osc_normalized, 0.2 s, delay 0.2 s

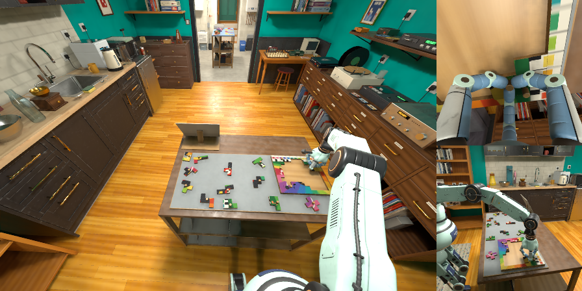R 596 -341 835, 0 -1 -100, 76 -65 1, 7, tips 0 -11 132, 11 6 132, -9 5 132. Base. Camera 50 213 1563, 70 2 -72, 3 -100 0

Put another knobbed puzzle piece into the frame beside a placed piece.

[0.002, 0.000, -0.006, 0.000, 0.000, 0.000, 1.00, 0.000, 0.000, 0.000, 0.000, 0.000, 0.000, 0.000, 0.000, 0.000, 0.000, 0.000, 0.000]
